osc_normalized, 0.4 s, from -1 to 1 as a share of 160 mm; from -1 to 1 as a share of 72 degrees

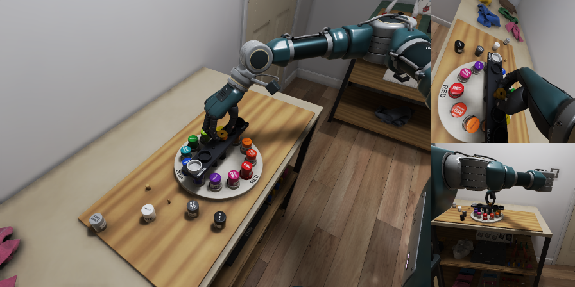R 529 -151 124, -1 -2 -100, 44 90 -2, 24, tips 15 27 124, 24 66 125, 7 66 125, -10 41 56, -22 41 51. Base. Camera 233 289 609, 42 -57 -71, -82 -58 -1

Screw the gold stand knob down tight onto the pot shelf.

[-0.001, 0.003, -0.002, 0.008, -0.006, -0.551, 0.82, 0.001, 0.041, -0.013, -0.005, -0.018, -0.002, -0.006, -0.022, -0.007, 0.001, 0.011, -0.004, -0.002, 0.006, -0.005, 0.000, 0.000, 0.000]
